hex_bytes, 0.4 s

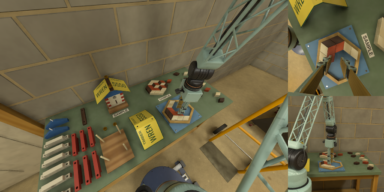R 266 609 382, 0 100 0, 3 0 100, 40. Base. Camera 671, 0 77 64, 100 0 0

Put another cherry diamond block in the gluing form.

7FF8047A2800800800C54800800800
